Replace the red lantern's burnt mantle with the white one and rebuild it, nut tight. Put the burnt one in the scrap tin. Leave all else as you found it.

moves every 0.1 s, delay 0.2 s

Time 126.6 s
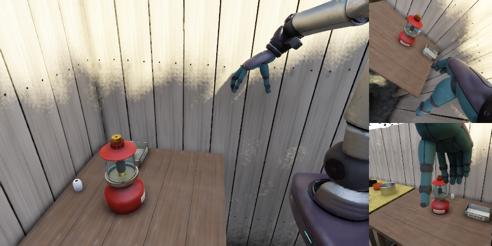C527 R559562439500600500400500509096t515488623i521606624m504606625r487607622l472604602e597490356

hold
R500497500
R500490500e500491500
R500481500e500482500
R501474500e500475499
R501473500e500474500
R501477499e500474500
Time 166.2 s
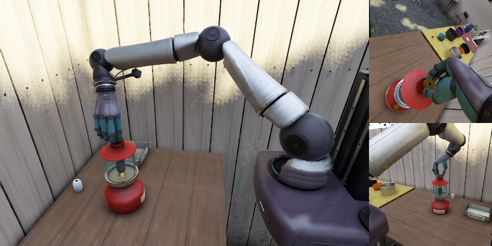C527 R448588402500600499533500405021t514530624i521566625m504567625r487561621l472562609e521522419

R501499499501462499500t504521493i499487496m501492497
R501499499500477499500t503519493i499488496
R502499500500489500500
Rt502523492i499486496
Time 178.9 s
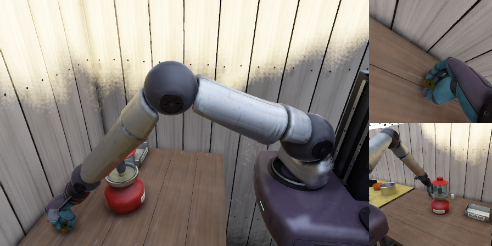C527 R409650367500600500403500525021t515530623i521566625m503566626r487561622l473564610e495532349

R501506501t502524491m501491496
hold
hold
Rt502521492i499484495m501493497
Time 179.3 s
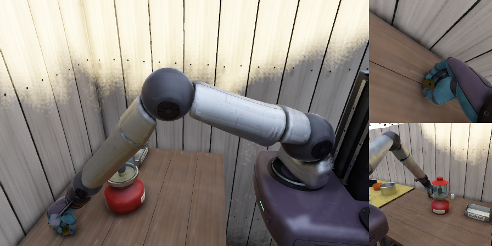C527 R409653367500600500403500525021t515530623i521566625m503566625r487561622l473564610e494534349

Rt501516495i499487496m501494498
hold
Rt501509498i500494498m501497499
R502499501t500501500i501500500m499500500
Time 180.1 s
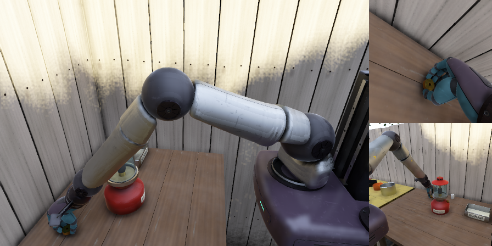C527 R410651367500600500403500525028t515526624i521569625m503569625r487565622l473567610e494533349

R506454505500504500500t500495500i500503500m500503500r500507500
R510445509500505500500m501500500
R515441514500507500500t500490500i500509500m501509500r500511500l500509500
R520441517500507500500
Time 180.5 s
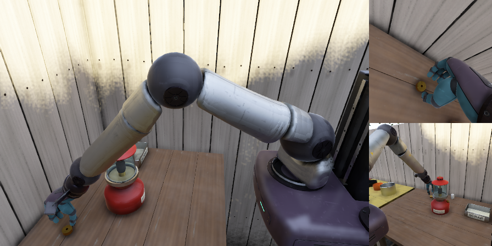C527 R411638368500600500404500529039t515520624i521574625m503574625r487574622l473575610e499524347

R524442521500508500500l500507499
R526444523500508500500l500504499
R528446525500508500500m500501500
R530448526500508500500l500501500
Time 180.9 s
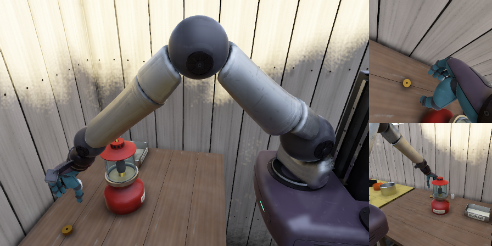C527 R418618375499600500407499538057t515511624i521583625m504583625r487584622l473585609e510509346

R532450528500508500500
R533452530500508499500
R535454531500508499500
R536456533500508499500
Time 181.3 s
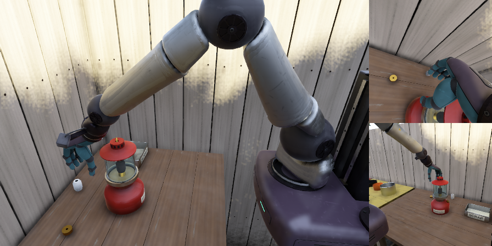C527 R428600384499600500411499547058t515510624i521583625m504583625r487584622l473586609e522498346

R537459533500507500500
R536465533500506500500
R532475528500505500500
R524488521
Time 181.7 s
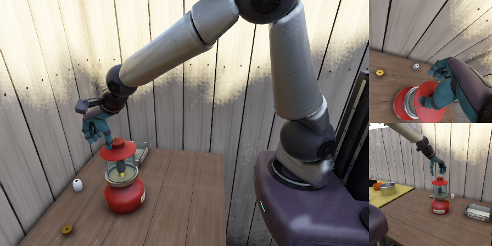C527 R440586395499600500416499554058t515510624i521583625m504583625r487584622l473586609e534489349

R516497513500502499500
hold
R504500503500501500500
hold
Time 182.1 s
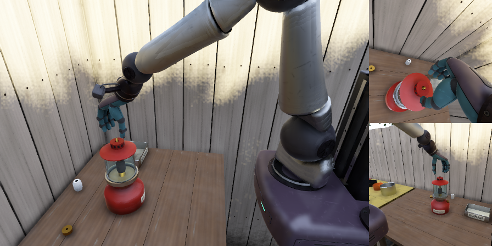C527 R447583401500600500418500557058t515510624i521583625m504583625r487584622l473586609e539487351

hold
hold
R501505500
R501512501
R501519501
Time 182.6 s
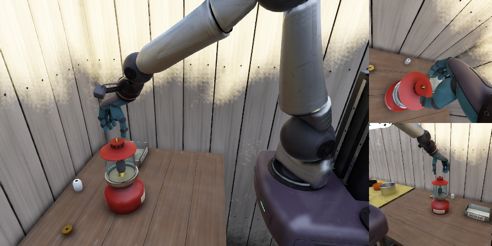C527 R447583401500600500418500557058t515510624i521583625m504583625r487584622l473586609e539487351

R501523501t500507500i500493500m500494500r500494500l500494500
R501521500t500513500i500487500m500488500r500488500l500488500
R501517500i500488500m500488500r500488500l500488500
R501510501t500510500i500490500m500489500r500489500l500490500
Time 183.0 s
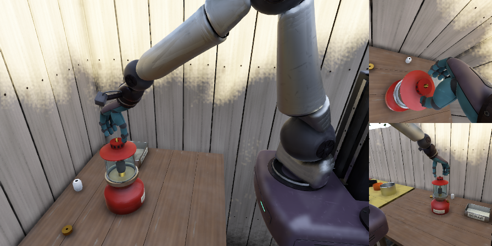C527 R447591401500600500418500557046t515516624i521577625m504577625r487578622l473579609e535489352

Rt501501500i500499500m500500499r500495500l500496500
Rt501510498i499496499m500499499
Rt502519496i499493498m500498499
Rt502521495i499490498m500496499
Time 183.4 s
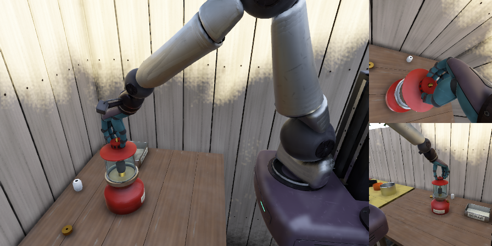C527 R447593401500600500418500557038t515519624i521572625m504573625r487568622l472571609e533489352

Rt502520495i499488497m500493498r500498500l500498500
R501495501t501520495i499487497m501492498
R501486501l500498500
R501473501
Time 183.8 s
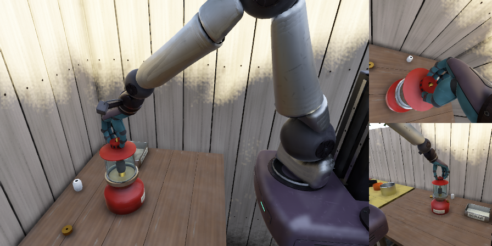C527 R447593401500600500418500557036t515522624i521573625m503573625r487567622l472570609e533489352

R502461500
R501458497500501500500
R499461492500503500500e516495488
R497472480500506500500e509501478
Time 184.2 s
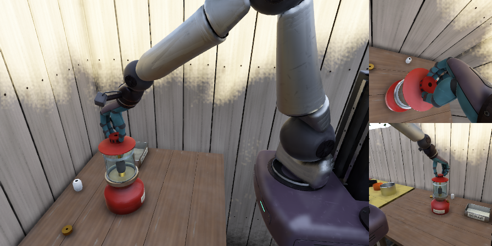C527 R447584401500600500418500557036t515522624i521572625m504573625r487566622l472569609e539487351

R493486464500508500500e503507466
R491504451500511500500
R490520444500513500500
R491533445500515500500
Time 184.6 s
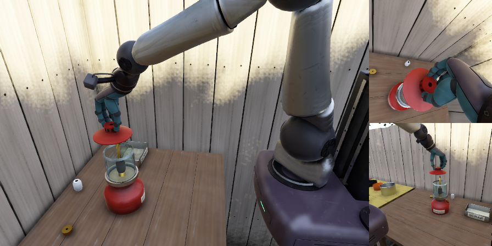C527 R445576393500600500422500563036t515522624i521572625m504573625r487566622l472569609e541488341

R491543449500516500500
R492550456500517500500
R493555461500517500500
R495559468500517500500
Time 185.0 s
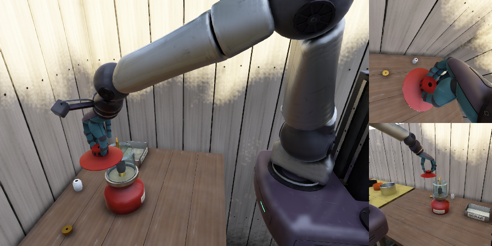C527 R442587374500600500435500576036t515522624i521572625m504573625r487566622l472569609e535500322

R496562472500517500500
R497565478500516500500
R498566482500516500500
R499565488500515501500
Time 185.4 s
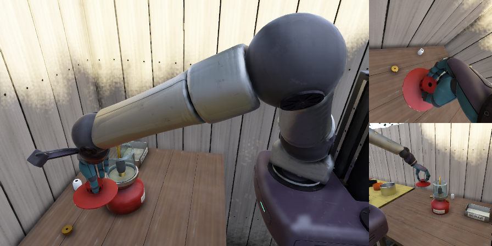C527 R439608362500600500452500588036t515522624i521572625m504573625r487566622l472569609e527518308

R500563492500514500500
R500554496500511500500
R501541498499508500500
R501525500
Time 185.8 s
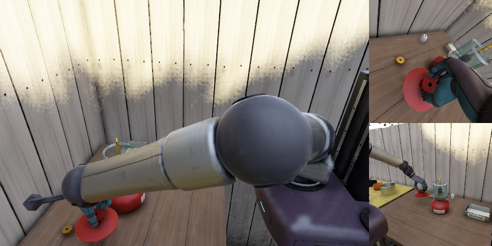C527 R439634357500600501470499595036t515522624i521572625m504573625r487566622l472569609e520536302

hold
R501503501
Rt500520495
hold
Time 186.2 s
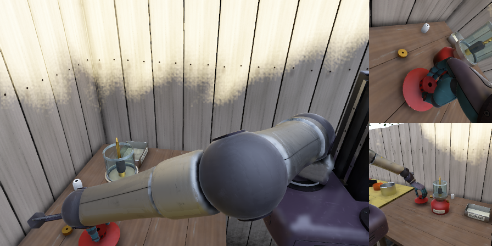C527 R439640357500600500473500596036t515522624i521572625m504573625r487566622l472569609e518541302

hold
R501504501
R501510500501500499500
R501515500
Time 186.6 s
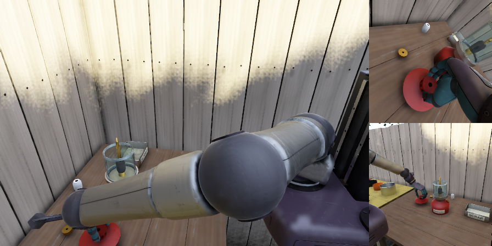C527 R439640357500600500473500596036t514522624i521572625m504573625r487566622l472569609e518541302

R501516501
R501514501
R501510501
R501506501
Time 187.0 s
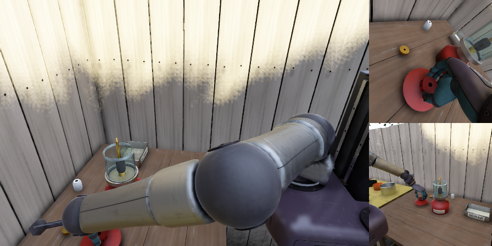C527 R439646357501600501473499596036t514522624i521572625m504573625r487566622l472569609e517546302

R501502501
hold
hold
hold
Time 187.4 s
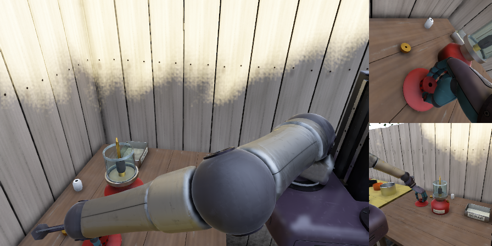C527 R439648357501600501473499596036t514522624i521572625m504573625r487566622l472569609e516547302

Rt502515497i500490498m500494499
R501498501t501505500i500497500m500498500
R501492501t500499500i500501500m500501500r500501500l500501500
R501485501500501500500t500497500i499503500m500503500r500504500l500504500
R501471501t500496500i500505500m500505500r500506500l500506500
R501458502500503500500t500490500i500511500m500510500r500513500l500516500
R502445504500504500500t501492500i500508500m500507500r500513500
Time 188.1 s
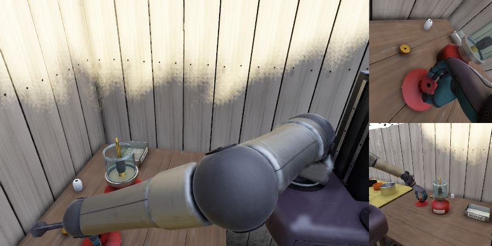C527 R438642357501600501474499597045t514517624i521577625m504578626r487571622l472574609e517544302

R503438508500505500500t501496500i500503500m500503500l500508500e512468504
R503434512499506500500t501488500i500511500m500511500r500515500l500511498
R504433515499507500500t501477499i500519500m500523500r500522500l500518493
R505434521500507501500i500518499
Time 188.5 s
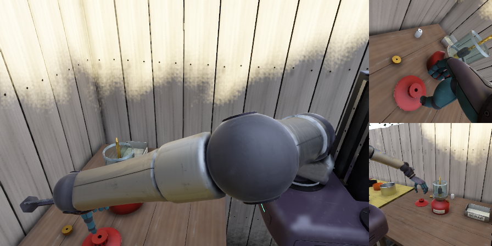C527 R439623359501600501479499598061t515509624i521585626m504585626r487585622l472588609e521532303

R506437525500507501500i500511498r501511499
R507439530500506501500r500506499l499506497
R508442535500506500500
R509446542i500504499r500502500
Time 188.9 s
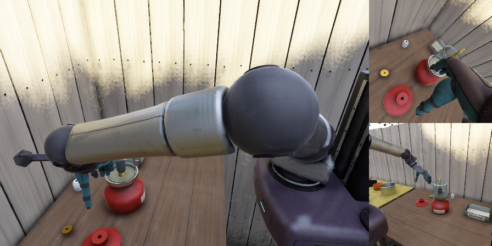C527 R440599368500600500488500599096t515488623i521602625m504606626r487606621l472602604e525521308

R510451546
R511457552
R511465556
R512480557
